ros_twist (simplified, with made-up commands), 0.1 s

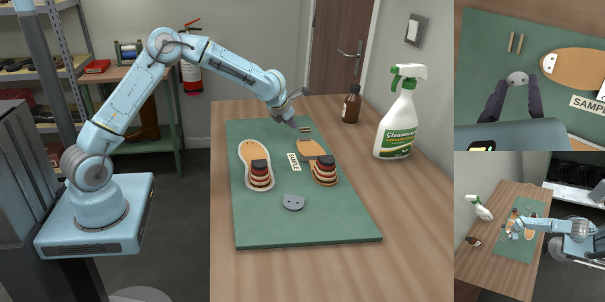R 691 221 74, 48 24 -84, 45 -90 0, 37. Base. Camera 456 -762 584, 0 85 -52, 100 -3 -4

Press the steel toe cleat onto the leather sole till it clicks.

twist: {linear: {x: -0.076, y: -0.041, z: 0.003}, angular: {x: -0.01, y: -0.03, z: 0.71}}
gripper: {position: 0.028}
cmd_vel: {linear: {x: 0.000, y: 0.000}, angular: {z: 0.00}}
